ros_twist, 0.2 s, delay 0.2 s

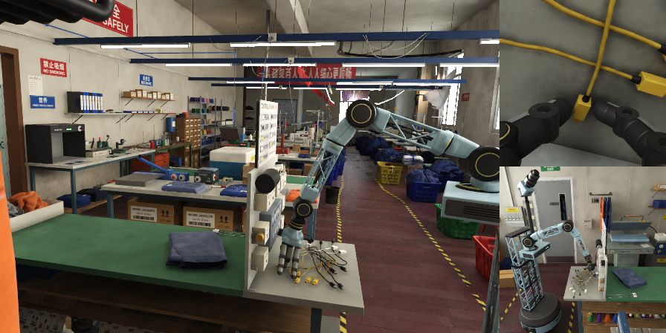R 779 252 26, 26 10 -96, -54 84 -6, 20, tips 0 -23 176, 30 123 158, 0 20 178, -30 123 158. Base. Camera 139 1655 702, 50 -85 -15, -86 -51 3

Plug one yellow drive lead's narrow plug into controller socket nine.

twist: {linear: {x: -0.001, y: 0.000, z: -0.001}, angular: {x: 0.00, y: 0.00, z: 0.00}}
gripper: {position: 0.020}
thumb: {thumb_x: 0.000, thumb_y: 0.000, thumb_z: 0.000}
index: {index_x: 0.000, index_y: 0.000, index_z: 0.000}
middle: {middle_x: 0.000, middle_y: 0.000, middle_z: 0.000}
ring: {ring_x: 0.000, ring_y: 0.000, ring_z: 0.000}
cmd_vel: {linear: {x: 0.000, y: 0.000}, angular: {z: 0.00}}
